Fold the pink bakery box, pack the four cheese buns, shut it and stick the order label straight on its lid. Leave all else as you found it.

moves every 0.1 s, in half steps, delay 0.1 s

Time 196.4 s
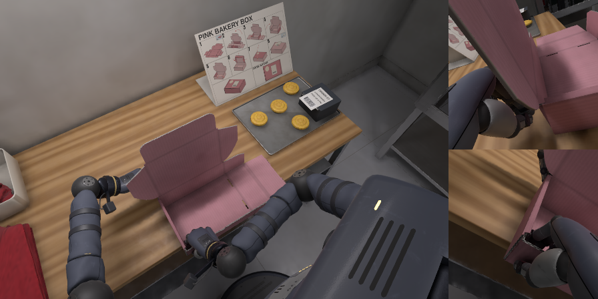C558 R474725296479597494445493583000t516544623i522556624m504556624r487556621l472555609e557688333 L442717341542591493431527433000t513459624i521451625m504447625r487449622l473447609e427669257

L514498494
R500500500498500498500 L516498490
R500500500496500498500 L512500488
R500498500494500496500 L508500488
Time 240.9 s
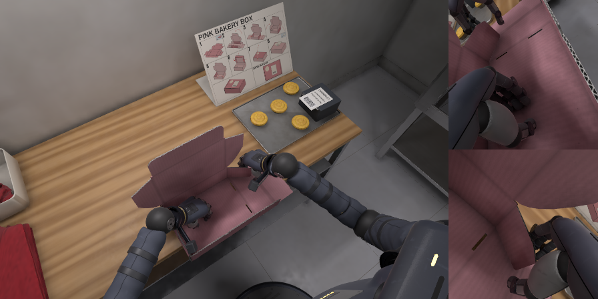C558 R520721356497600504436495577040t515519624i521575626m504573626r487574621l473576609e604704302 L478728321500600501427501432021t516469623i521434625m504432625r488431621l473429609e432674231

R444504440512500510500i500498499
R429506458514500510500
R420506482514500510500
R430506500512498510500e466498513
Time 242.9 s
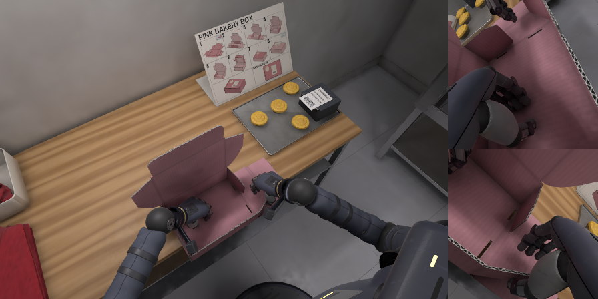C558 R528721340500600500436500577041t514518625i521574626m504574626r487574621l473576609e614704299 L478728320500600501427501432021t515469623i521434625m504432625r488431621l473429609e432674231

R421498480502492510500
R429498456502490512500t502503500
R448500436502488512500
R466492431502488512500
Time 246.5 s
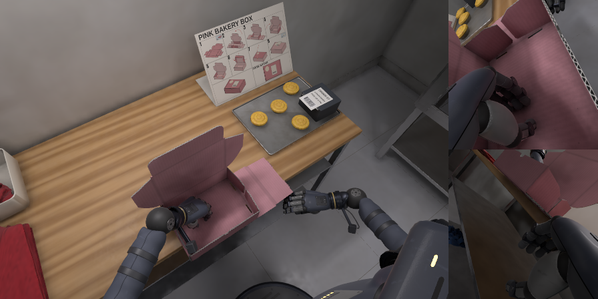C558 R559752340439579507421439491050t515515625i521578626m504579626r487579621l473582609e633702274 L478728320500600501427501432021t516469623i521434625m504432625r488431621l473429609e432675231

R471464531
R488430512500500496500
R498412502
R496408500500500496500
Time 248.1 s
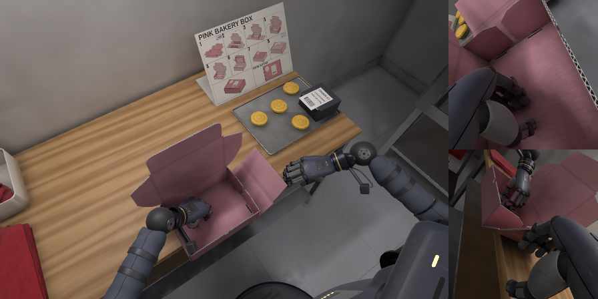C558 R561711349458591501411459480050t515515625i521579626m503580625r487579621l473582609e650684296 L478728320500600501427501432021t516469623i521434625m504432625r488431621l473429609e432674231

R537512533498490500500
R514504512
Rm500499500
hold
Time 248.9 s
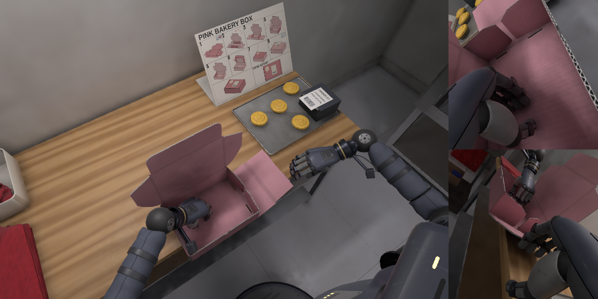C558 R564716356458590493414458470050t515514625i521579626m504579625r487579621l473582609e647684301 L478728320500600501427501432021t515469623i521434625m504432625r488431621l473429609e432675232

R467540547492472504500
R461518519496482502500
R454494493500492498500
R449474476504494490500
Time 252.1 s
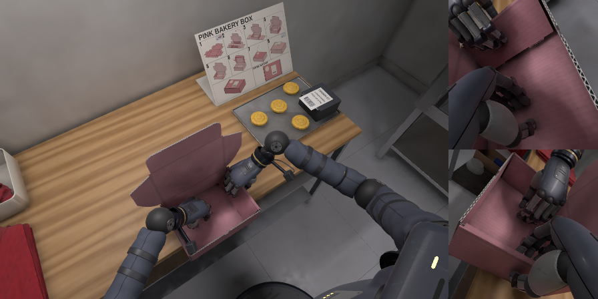C558 R511720344489599494412487454026t515528625i521567625m504571625r488567622l473569609e604690326 L478728320500600501427501432021t515469623i521433625m504432625r488431621l473429609e432675231

R502524512t500507498l500494500
R504520510t500507498i500492499m500496499
R504516510t500506498i500493498m500497499r500497499l500499500
R506518510t500507498i499492498l500498500
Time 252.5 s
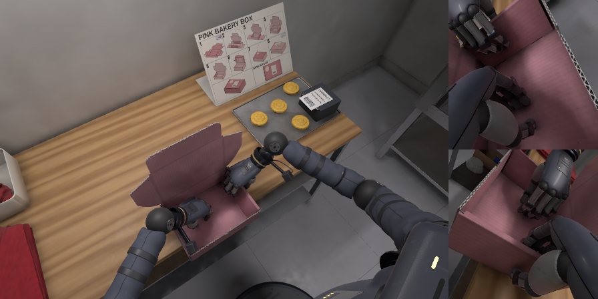C558 R511722345489599494412487453021t516531624i521565626m504568625r487567622l473565610e604690326 L478728320500600501427501432021t515469623i521433625m504432625r488431621l473429609e432674231

R506520508t500508498i499491498
R506520508500502498500t500509498m500498500
Rt500510497i499490498m500497500
Rt501511497i499490497
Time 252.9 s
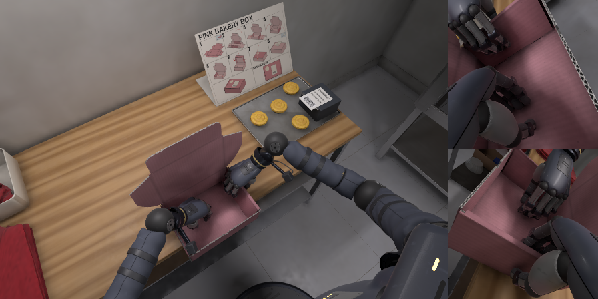C558 R511722345488599494413487453019t516531623i521564625m504567625r487567621l473565609e604690325 L478728320500600501427501432023t515470624i521432625m504432625r488431621l473429609e432675231

Rt501512497i499489497l500497499
Rt501513496m500497499
Rt501514496i500488497r500497499
R506514510498502498500t501515495m500496499l500498500
R506510510498502500500t501516495i499487496
R506506510498502502500t501517495i499486496
R506502510496502504500t501518494i499485495m500495498
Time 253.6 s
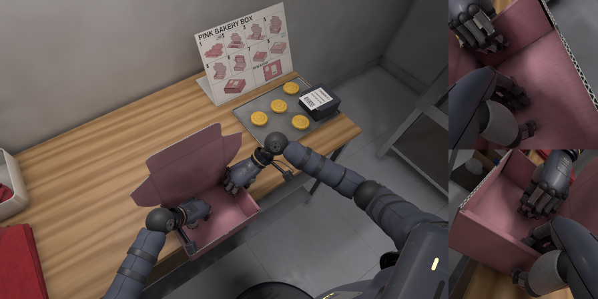C558 R511722345487599493413485453019t516532623i521564626m504567625r487567621l473565610e604690325 L478728320500600501427501432023t515470624i521432625m504432625r488431621l473429609e432674231

R506500510496502506500
R504498510496502504500t502521493i499482495m500493498r501496499l500496499
R504498508498502502500
R504498508500502502500t502523492i499481494m500492498
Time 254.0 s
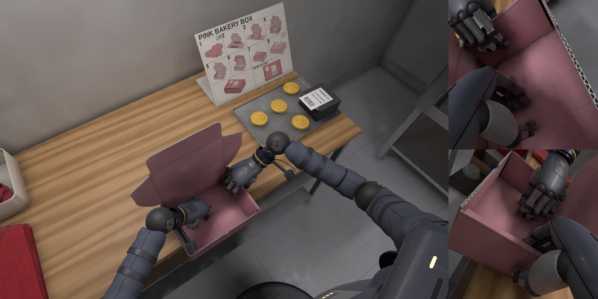C558 R511722345484598490413481454018t515532623i521564626m504566625r488567621l473566610e605691325 L478728320500600501427501432023t515471624i521432625m504432625r488431621l473429609e432674231

Rt502525490i499480493m500491497r500496499
Rt502527489i499479492
hold
hold
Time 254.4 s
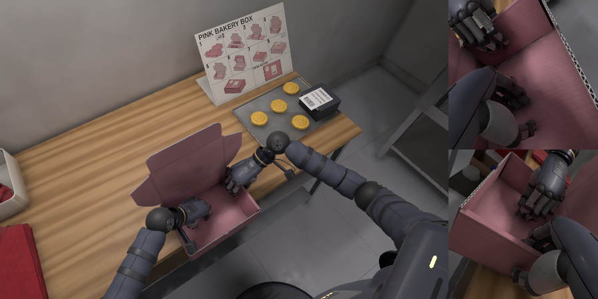C558 R511722345484598490413481454018t515532624i522564626m504566625r488567621l473565609e605691325 L478728320500600501427501432023t515470624i521432625m504432625r488431621l473429609e432674231

R504498508496502508500
R504496508492502514500
R504496508492502516500
R504494508491502518500
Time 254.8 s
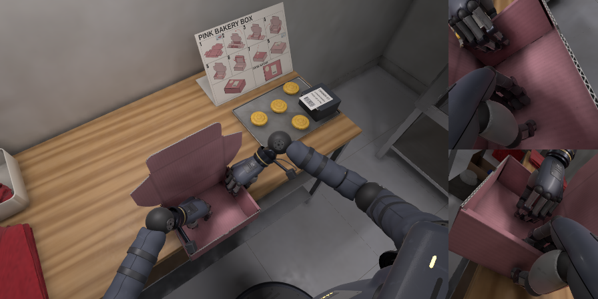C558 R511722345478597486415475455016t515533624i522563626m504565625r488566621l473566609e606692323 L478728320500600501427501432023t515471624i521433625m504432625r488431621l473429609e432674231

R504494506491502518500
R502494506492502514500
R500494506494502508500t502523491r500497500
R500494504
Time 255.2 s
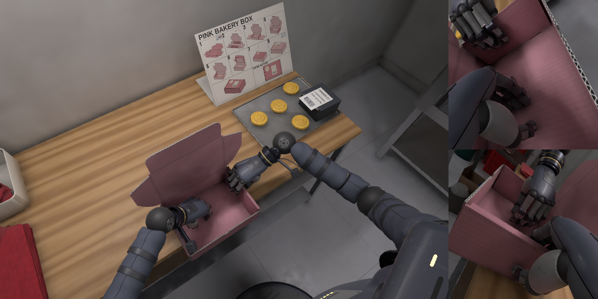C558 R512722346470594482417465456010t516535623i522559625m504561624r488564621l473566609e607693321 L478728321500600501427501432023t515471624i521433625m504432625r488431621l473429609e432674232

hold
Ri499486494r500497499l500495499
hold
hold
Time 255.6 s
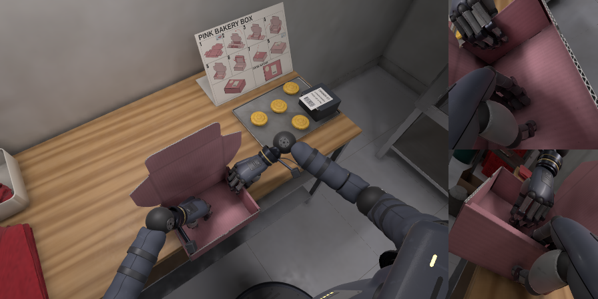C558 R512721346469593481418464457010t516535623i522558625m504561624r488563621l473566609e606693321 L478728321500600501427501432023t515471624i521433625m504432625r488431621l473429609e432674231

R500496504502502498500
R498496502506502494500
R498498502506502490500
R498498500506502490500t502524490i498484493m501495498
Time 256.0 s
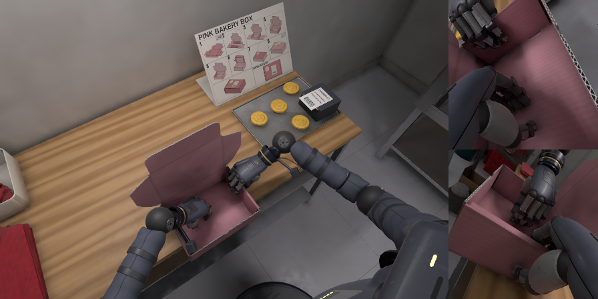C558 R512721346473595484416468455009t516536623i522558625m504560624r488562621l473565609e606692322 L478728321500600501427501432024t515471624i521433625m504432625r488431621l473429609e432674231

R498500500506502490500
R496500500506502488500
R496500500508502488500
R496498500508502488500
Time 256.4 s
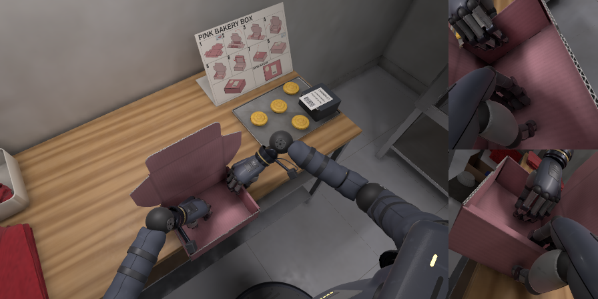C558 R511722346481598489414478455008t516536623i521557625m505560623r488562621l473564609e605691324 L478728321500600501427501432023t515471624i521433625m504432625r488431621l473429609e432674232

R498500500506500488500
R498500500506500490500
R498500500504500494500
hold
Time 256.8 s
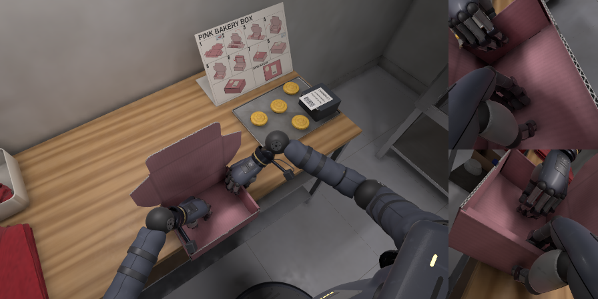C558 R511722346488599494412486454008t516535623i521557624m505559623r488562620l473563609e604690326 L478728321500600501427501432023t515471624i521433625m504432625r488431621l473429609e432674232

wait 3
R500500500
hold
hold
L498496496t500501500i500503500m500502500r500508500l500508500
L498476496t501491498i500508499m500505500
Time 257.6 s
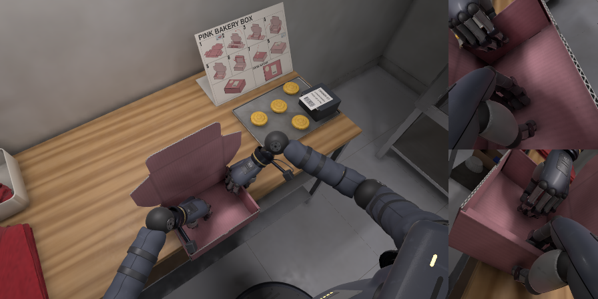C558 R511722346488599495412487454008t515535623i521557624m505559623r488561620l473563609e604690326 L478728320500600501427500432024t515471624i521433625m504432625r488431621l473429609e432674232

L498444500t502479493i499513496m500507498e484472504
R500498502 L498422502t503472489i499515495m500509497r500503500l500503500
R492498512 L498414504t499506502i500499501m500502500r500503500l500504500
R481500525 L502418508500502500500t499511505i501496503m500501502r500505500l500505500
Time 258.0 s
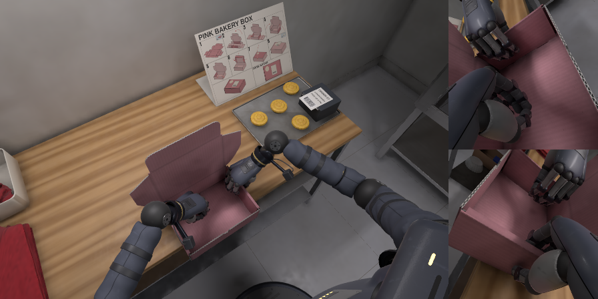C558 R511722347488599495412487454008t515535623i521557624m505559623r488561620l473562609e603689326 L477713321500600500427500432000t516454619i520443623m504441623r488440622l473438609e429668233

R471500543t502525490i499484494m500496499l501498500 L515436524502504502500t499511506i501498503m500500503r500505500l500506500
R464500555500500498500 L535458545504506504500t500502502i500502501m500503501r500505500l500506500
R462500561 L550478561504506504500t500497501i500505500m500505500r500505500l500505500
R468500551 L548492555504506502500t500495500i500506500m500506500r500505500
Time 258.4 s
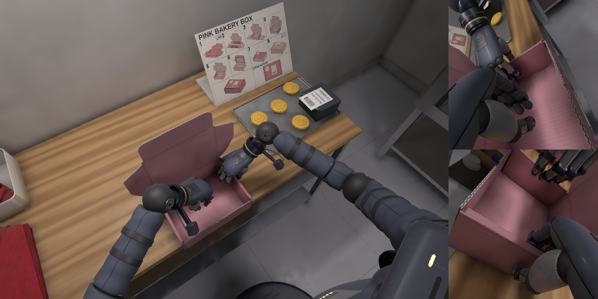C558 R505722356489599494412488453008t515535624i520557625m505559623r488561620l473562609e596687329 L482703327498600502425500434008t515465624i521442626m504441625r488445622l473444610e430665239

R483500526t502526489i500483493m500496499r500499500l501498500 L525498529t500495500i500505500m500505500
Lt500495500i500505500m500505500
L498498498t500497499i500503499m500501499
Lt501485494i499509496m500505498
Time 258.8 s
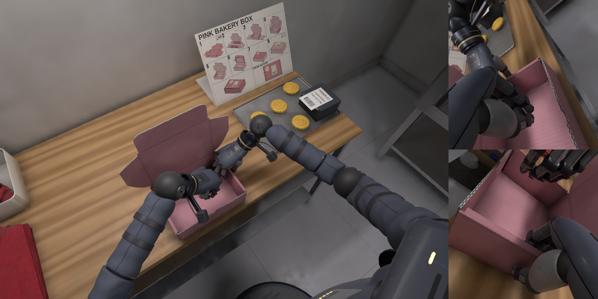C558 R501722361489599494412488454008t516535624i523556625m505559624r488561620l474561609e589684332 L487703333498600504423501436000t515459625i521448626m504448625r488449622l473447609e434665247

Lt503474488i498515493m500507496
R500500504 L502500504t503476489i498514494m500507497
R496502508t501527489l499498499 L506500510500502500500t502486495i500510497m500503499
R487502518 L517502523502504502500t502497499i502506499m500501500
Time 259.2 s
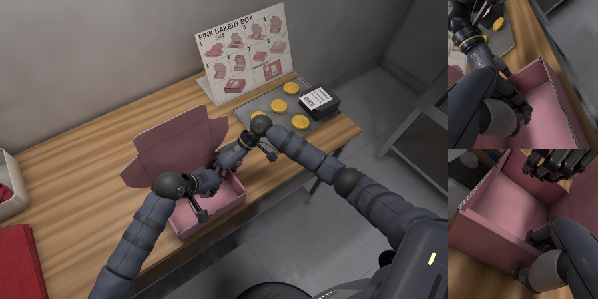C558 R501722362489599494412488454007t516535624i523556625m505558624r488561620l474561609e588684332 L487703334498600504423501436000t513455623i519447626m504450624r488449622l473447609e434665249

R479502535 L539500547504506504500t502501500i503503499m500500501
R473502545i496483493m500495499r500499500 L554498566506508504500t501500499
R477502539 L558502566506508504500
R485500524 L556506556506506504500m500500499
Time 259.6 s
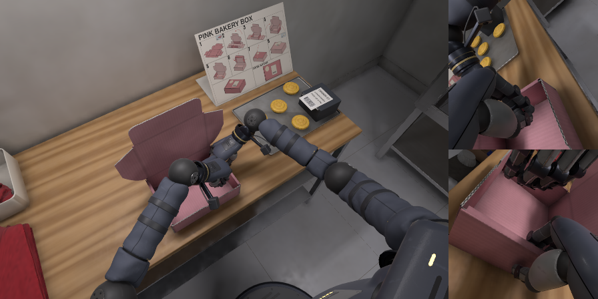C558 R497722369489599494412488454005t515537624i520556625m505558624r488560620l473561609e582680335 L495703345496600507420501440000t514458623i522448626m504449625r488449622l473447609e440665257

R492500510 L549514539m500501499
L537518525
L520512513
hold
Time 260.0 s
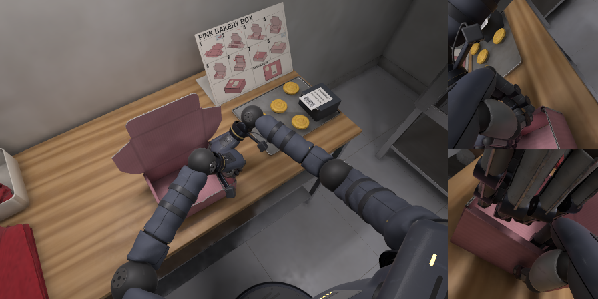C558 R495722371489599494412488453004t513537623i516556625m504557624r488560620l472560608e577677336 L505705352494599509419500441000t515458623i522448625m504450625r488449622l473447609e449665267

Li499503500
hold
hold
L490500496500506500500
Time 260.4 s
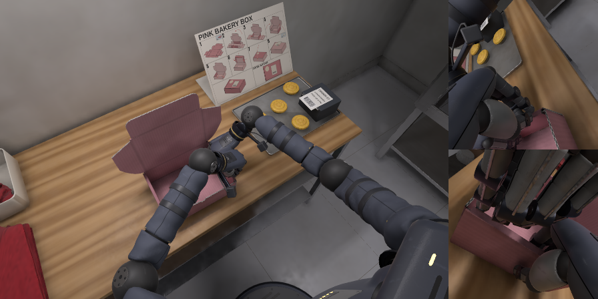C558 R495722371489599494412488454004t513537623i516556625m504557624r488560620l472560608e578677336 L505706353494599509419501441000t514458623i521449626m504450625r488449622l473447609e450666267

Rt505525490i503482492m500495498r500499500l500498500 L482502491500512500500
L486506494
L494512498t501497500
L500518500
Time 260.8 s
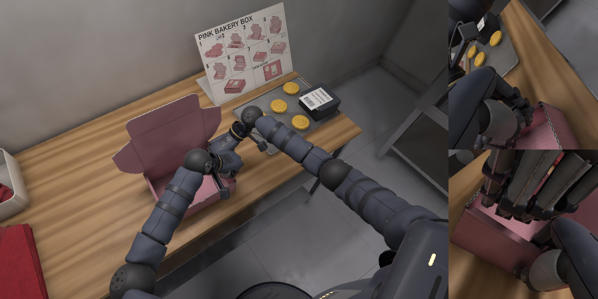C558 R495722371489599494412488454004t513537624i516555625m504557624r488559621l472560609e578677336 L502707352495599509416501445000t514458623i521449626m504450625r488449622l473447609e449666266

R500502502 L500522502
L500522502
R498504504t505525489i503481492r500498500l499498500 L498522502
L498524504
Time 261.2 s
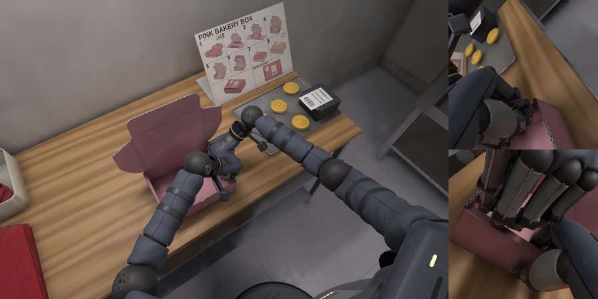C558 R495722371490599495412488453004t514537624i518555625m504557624r488559621l472559609e577677336 L502711352495599510416501445000t514459624i521450626m504452624r488449622l473447609e450668265

R496504504 L500526504
Ri498483492r500498500l500497500 L500524502
Lm500496502
L496522500t500496498
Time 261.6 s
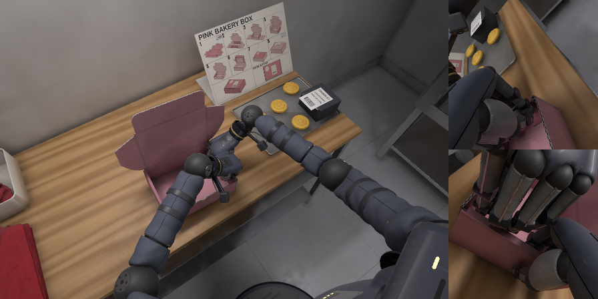C558 R495722372490599495412488454005t515536624i518555625m504557624r488558621l471558609e577677336 L503711352495599511416502446000t515459624i521450626m504454623r488449622l473447609e450668265

Rt504527488i503483492m500497498r500498499l501497499 Li500501499
hold
L494524498
R492504502 L490526496
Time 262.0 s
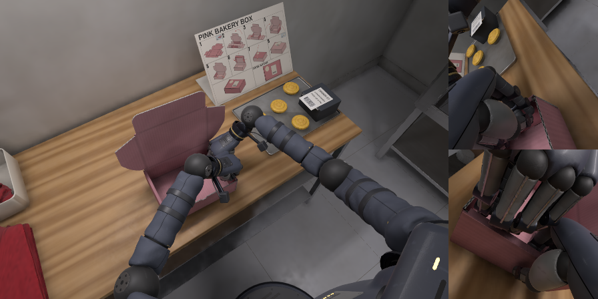C558 R495722371490599495412488453004t514536624i516554624m504556624r487557621l470557609e577677336 L502711352495599511416502446000t514459624i521450625m504453623r488449622l473447609e450669265

L488530496
R492506504 L490534496
R492506506 L492538498t500496499
L492540500i500500501
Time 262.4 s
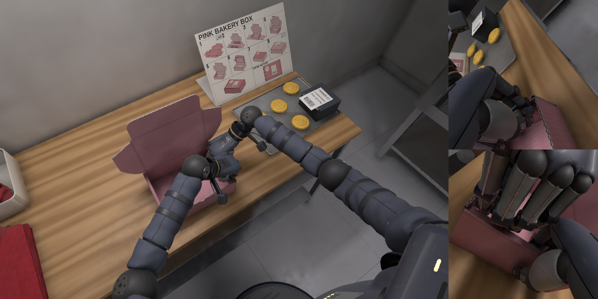C558 R495722371490599495412489453005t514536624i517554624m504556624r487557621l470558609e576676336 L501712352496599512416503446000t514460624i521451625m504454622r488449622l473447609e449669264

R492506506t504526489i503482492m500498499l502497499 L492540500
R492506506498502502500 Lt500496499
hold
hold
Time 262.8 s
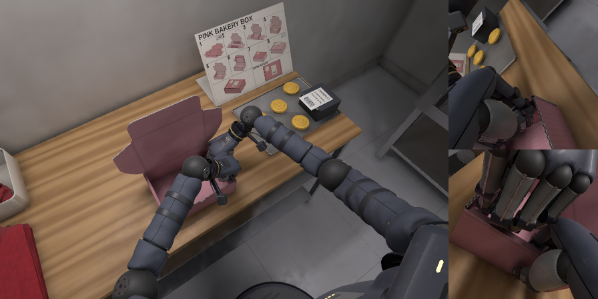C558 R495722371490599494412489453005t514536624i517554625m504557624r487557621l471558609e576676336 L501712352496599513416503446000t514460624i521450625m504454622r488449622l473447609e449669264

hold
R494504504 L494528500
R498502502 L496518500m499495503
L498506502
R500502500 L498490502e498484510
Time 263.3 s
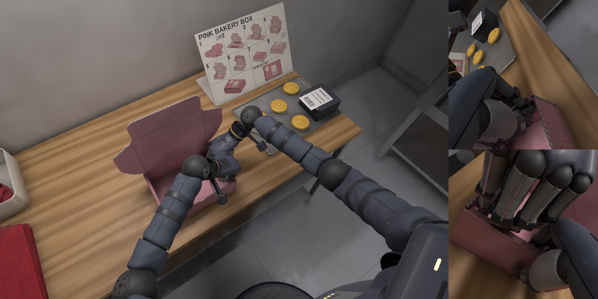C558 R495722371490599494412488453005t514536624i517555625m504557624r487558621l471558609e577677336 L501712352495599511416502446000t514460624i521449626m504453622r488449622l473447609e449669264

R500500500 L496470498e490478506
L490454490e482476499
Ri503480491l502497499 L473448475t501498499
L461454467i500502499
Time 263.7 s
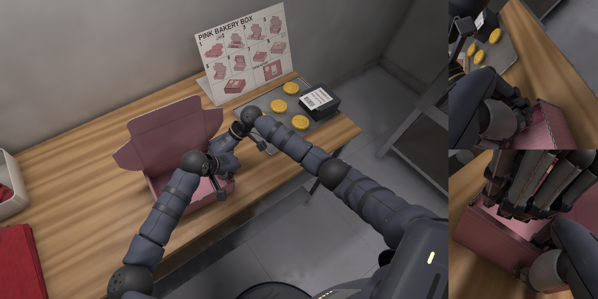C558 R495722371490599494412488454004t514537624i517555625m504557624r487557621l471557609e577677336 L499705350495599509416501446000t514459624i521449626m503449624r488449622l473447609e445664263

L471472477m501501500
hold
Rt502525489i501481491
Lt501497499
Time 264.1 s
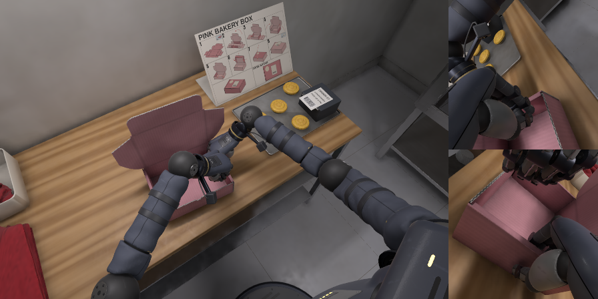C558 R495722371490599494412488454004t515537624i519556625m504557624r487557621l472557609e577677336 L494700346495599510416501445000t514459623i522449626m504450625r488449622l473447609e442663261

hold
Rt503524490i503478490l502499500
hold
Ri502479490 L498502500i499502499
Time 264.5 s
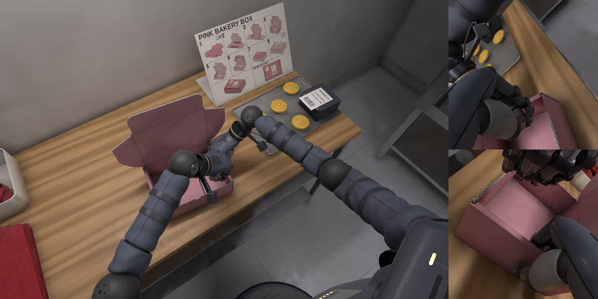C558 R495722371489599494412488454004t515538624i520556626m504557624r487557620l472556609e577677336 L495700346495599509416501445000t515459623i522449626m504450625r488449622l473447609e442663261

Ri499482492l500499500
Rt500524490i498483493
hold
Rt498524490i495486494l500498500
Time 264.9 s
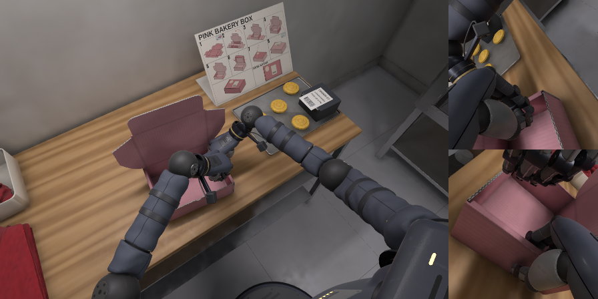C558 R495722371489599494412488454004t518537624i525556626m504557624r487557620l473557609e577677336 L494700346495599509416501445000t515459623i521449625m504450625r488449622l473447609e442663261

R498502500500498500500 L480496487496494496500t501499500i500501500m500498500r500498500l500499500
R498502502500494500500t498524490i496484493 L441488466492484490500t500506501i500493501m499493501r500492501l500494500
R496502506500490500500t498523490i498481491r500498499l500497499 L411484451488474486500t500515501i500486501m500486501r500488500l498487500
R494502508500486500500 L401482447488472484500t500517501i500488500m500489500r500484500l500485500
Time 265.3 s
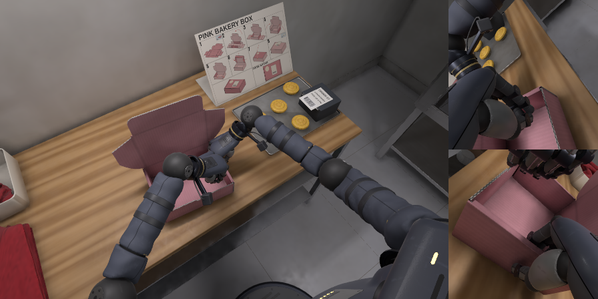C558 R495722372489599494414488451004t517538624i521557626m504557624r487557620l473556609e575676336 L487698342499600505421502439000t515461624i521446626m504446625r488445622l473444609e435663252

R496502506500486500500 L405482449489472482500i500488499m500488500r500489499
R498500504500488500500t495523490i493485493r501499500 L409484449487468482500r500493500l501493500
Ri492488495r501499500l501498499 L433488460488474486500t501501500e470488445
Rt495525489i493486494 L467494481494488494500
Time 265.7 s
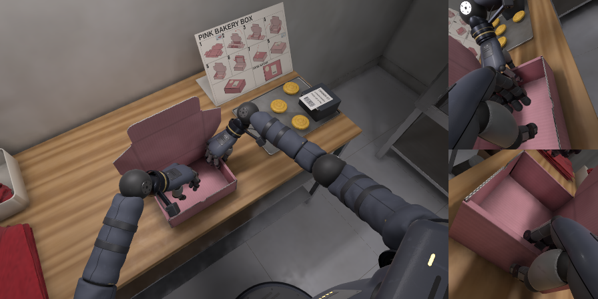C558 R494722373490599493418488444005t518537624i524556626m504557624r488557620l472556609e571672337 L467695330512599498437505422029t514476624i521432625m504432625r488432621l473430610e427662237

R500500502t497523490i497482492l503498499
Ri499480491
hold
Rt501522491i503477489r500498499l502499499
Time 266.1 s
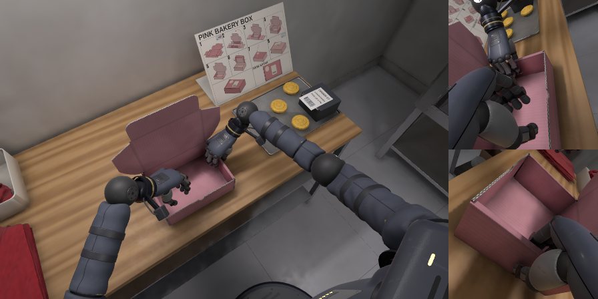C558 R494722373490599493418488444004t513538623i516557625m504557624r488557621l473556609e571672337 L465694329513599496439505421029t515475624i521431625m504431625r488431622l473429610e427661237

Rt501517494i504481492m500498500l501500500 L494498496498496498500
Rt500506498i501494498m500499500r500499500 L469494481492480492500
Rt499500500i496501500m500501500r500501500l499501500 L441490462486462484500
R500500498500498500500t497499500i493503500m500503500r500503500l499502500 L427490452485454480500
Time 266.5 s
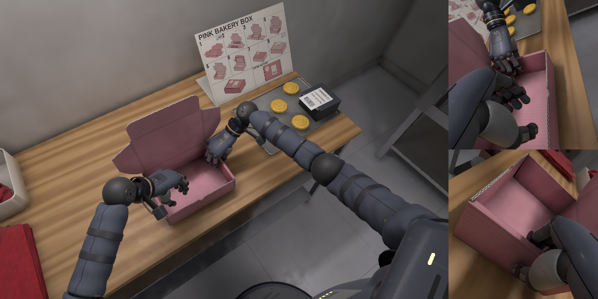C558 R494722373490599493418488444006t515537624i521557626m504557624r488557621l474557609e571672337 L461693326518598494448504415029t515475624i521431625m504431625r488431622l473429610e424661231

R500496498t498497500i497503500m500504500r500504500l499503500 L427490454487452480500
R498472500t499496500i498504500m500505500r500505500l500505500 L437492468491456480500
R500444502t501489500i500510500m500508501r500509501l500511500 L449496480493462478500
R504424500500502500500t501491500i501509500r500508501l500509500 L456500491497466478500
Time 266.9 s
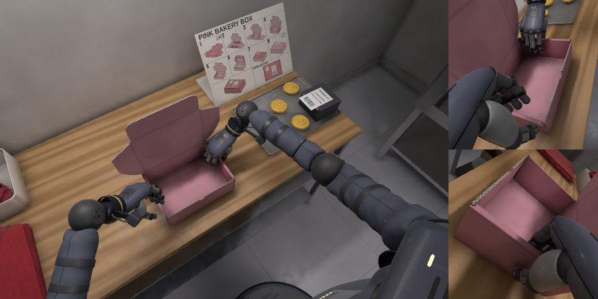C558 R493718373490599493419488443014t513533624i515561626m504562624r488562621l473561609e571671338 L447691318535593495480502402029t515475624i521431625m504431625r488431622l473429610e422659218

R514420498500506498500i504506500l500508500 L460502497501468480500
R540432493504516492500t501498500m500502500 L464502499503468480500
R564448490506528486500i503500500 L466502501503468480500
R570468490506538486500i502500499r500501500 L466502499503470480500
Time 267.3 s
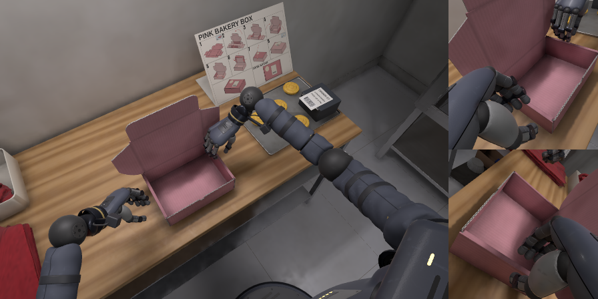C558 R499703372494600496414493450028t514525624i519569626m504568625r488568621l473571609e583672340 L439691317550586506505504400029t515475624i521431625m504431625r488431622l473429610e422660211

R560480494504544490500 L466500499503470480500e499496474
R544494499502550494500i501500500e570516490 L464502499503470480500
R532502503500550498500 L464504499503468480500
R518506503498532500500 L464504499503468480500
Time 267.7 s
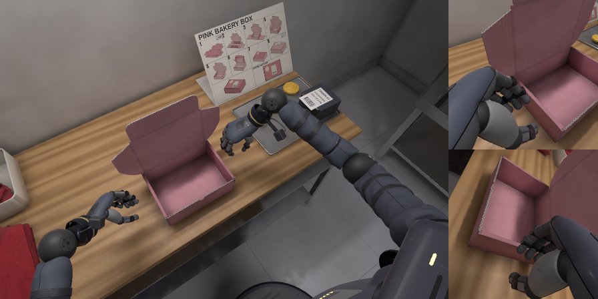C558 R511699372499600501402500482029t515525624i521569625m504568625r488569621l473571609e599676338 L432691318560578520528503404029t515475624i521431625m504431625r488431622l473429610e422660206

R506502500498512500500 L468504499501472482500
L480502501500482488500
hold
hold
